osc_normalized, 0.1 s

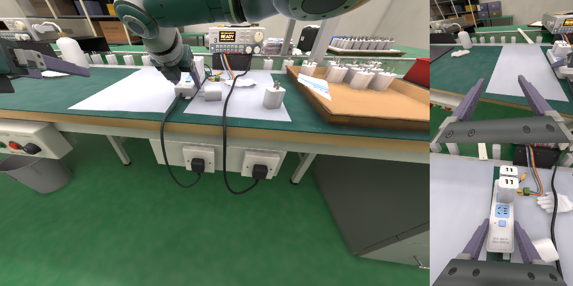R 567 -254 23, 50 -51 -70, -71 -71 0, 53. L 587 9 93, 80 -45 -38, -49 -87 0, 76. Camera 167 -51 167, 61 -46 -65, -61 -80 0

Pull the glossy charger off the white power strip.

[0.000, -0.002, -0.007, 0.000, 0.000, 0.000, 0.00, 0.000, 0.000, 0.000, 0.000, 0.000, 0.000, -0.90]
